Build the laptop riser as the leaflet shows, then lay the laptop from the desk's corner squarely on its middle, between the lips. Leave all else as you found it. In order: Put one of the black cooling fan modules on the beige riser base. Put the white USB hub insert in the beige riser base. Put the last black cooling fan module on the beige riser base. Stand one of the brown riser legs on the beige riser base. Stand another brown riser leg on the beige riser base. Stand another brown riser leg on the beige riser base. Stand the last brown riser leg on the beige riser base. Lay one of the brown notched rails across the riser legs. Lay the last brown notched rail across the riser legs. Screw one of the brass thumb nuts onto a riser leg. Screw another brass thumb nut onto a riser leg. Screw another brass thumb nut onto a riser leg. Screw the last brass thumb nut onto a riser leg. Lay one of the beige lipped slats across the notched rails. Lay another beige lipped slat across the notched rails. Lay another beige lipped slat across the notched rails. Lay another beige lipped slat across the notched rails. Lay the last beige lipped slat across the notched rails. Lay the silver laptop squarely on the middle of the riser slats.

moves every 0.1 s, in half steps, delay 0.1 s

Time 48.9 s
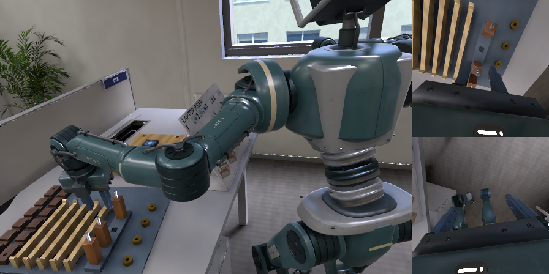C526 R600603512501600501598499522110e674559519 L422622405502598520600499492040e486568359

L497502486
hold
hold
hold
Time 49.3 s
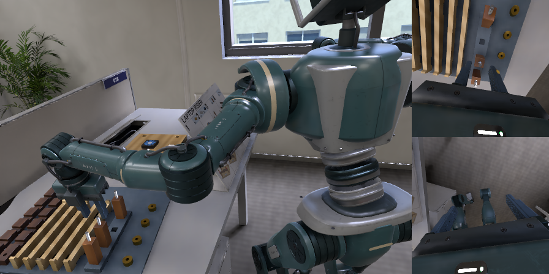C526 R600603512501600501598499522110e674559519 L421622400503598520599500484040e487569358

hold
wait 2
L499522503500498500500
L499546503500496500500
L498558501
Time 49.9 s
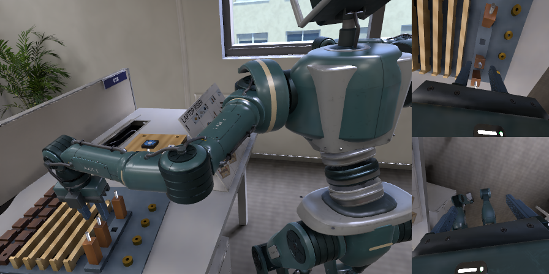C526 R600603512501600501598499522110e674559519 L421626400503598520599500485040e487569359

L500560500
L500552500
L500542500500500500475
L500524500
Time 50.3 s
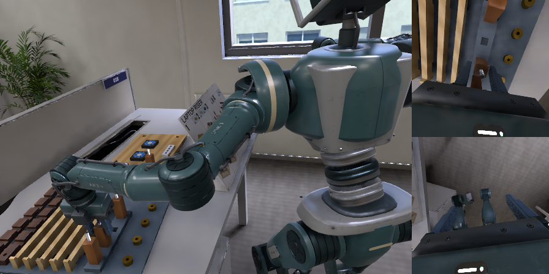C526 R600603512501600501598499522110e674559519 L421639400503598520599500486035e487574360

hold
hold
L500496500
L500476500
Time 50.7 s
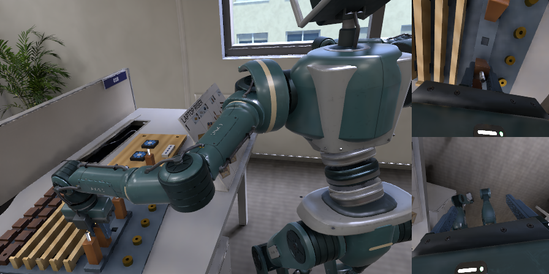C526 R600603512501600501598499522110e674559519 L421640400503598520599500486025e487574360

L500452500
L500428500e502476495
L501410502e500472496
L497404520e486468503
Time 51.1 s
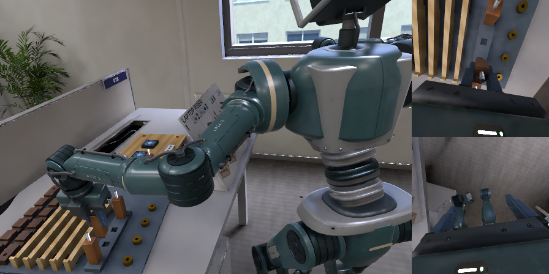C526 R600603512501600501598499522110e674559519 L421625401503598520599500486025e487569359

L491414542e475470512
L480450580499502498500e450486533
L473486611499504498500
L467510626500504500500
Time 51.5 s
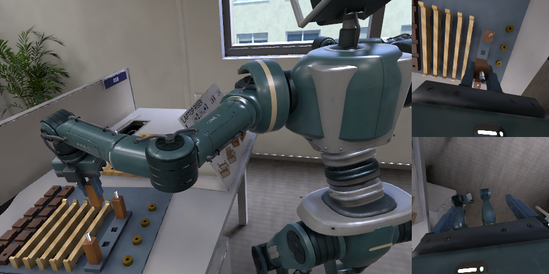C526 R600602512501600501598499522110e674559519 L418613413503598519599499485025e481565362

L469520625501504502500
L469524625501504502500
L469526625500504500500
L471528624500504500500e439500591
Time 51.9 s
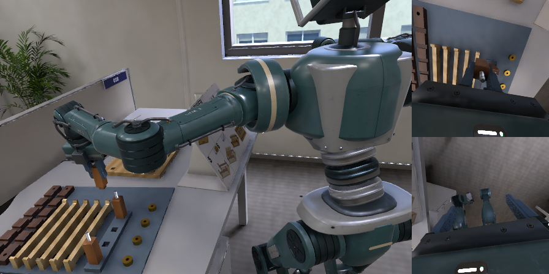C526 R600603512501600501598499522110e674559519 L410618445504598519598499481025e462563382

L471530624501504502500
L471530624503504501500
L471532624502504499500
L470534622500504500500
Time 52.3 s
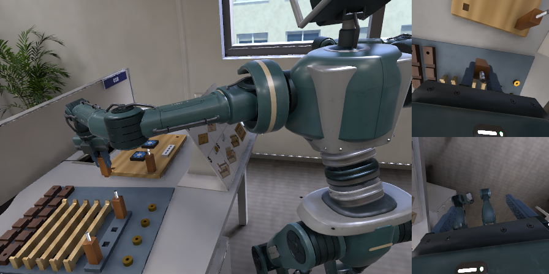C526 R600603512501600501598499522110e674559519 L404625472506598519598499478025e451562406

L470534622501504502500
L473532611
L476526596501502502500
L482520570
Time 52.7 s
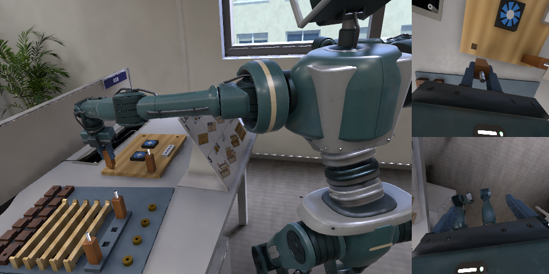C526 R600603513501600501598499522110e674559519 L399631494506598519597499476025e449562429

L490514547500502500500
L494506522
hold
hold
